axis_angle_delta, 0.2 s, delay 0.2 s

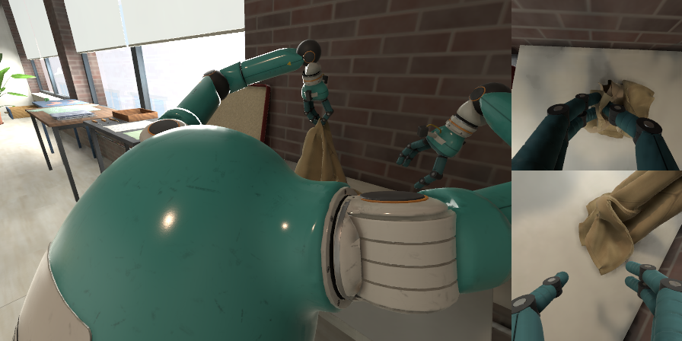R 606 -148 279, -2 47 -89, 70 64 32, 79, tips 0 -49 146, 12 48 146, -12 48 146. L 621 167 381, 43 0 -90, 1 -100 0, 0, tips 0 14 145, 12 -1 147, -12 -3 146. Base. Camera -164 -278 552, 67 64 -38, 69 -72 0

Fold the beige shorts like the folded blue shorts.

right position: -1.9 0.2 0.3; rotation: 0.57 0.53 -0.63 12.8; gripper: 8.0; thumb: 0.0 0.0 0.0; index: 0.0 0.0 0.0; middle: 0.0 0.0 0.0
left position: -1.7 -0.1 3.9; rotation: -0.01 -1.00 0.00 5.9; thumb: 0.0 -2.2 -1.1; index: 0.0 1.8 -1.0; middle: 0.0 1.5 -0.9
